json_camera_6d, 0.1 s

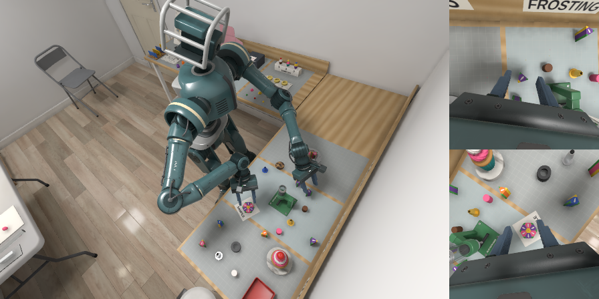R 99 228 953, 19 87 45, -98 19 6, 52. L 389 169 981, 40 79 46, -81 54 -24, 52. Base. Camera 1024, -15 -59 -79
{"right": {"position": [0.099, 0.228, 0.953], "rotation": [0.029, 0.457, -0.889, -0.981, 0.186, 0.063], "gripper": 0.052}, "left": {"position": [0.389, 0.169, 0.981], "rotation": [0.440, 0.280, -0.853, -0.806, 0.543, -0.237], "gripper": 0.052}, "base": [0.000, 0.000, 0.000]}

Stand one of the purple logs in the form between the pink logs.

{"right": {"position": [0.056, 0.258, 0.939], "rotation": [-0.098, 0.481, -0.871, -0.987, 0.063, 0.146], "gripper": 0.052}, "left": {"position": [0.390, 0.179, 0.989], "rotation": [0.438, 0.277, -0.855, -0.806, 0.542, -0.238], "gripper": 0.052}, "base": [0.000, 0.000, 0.000]}
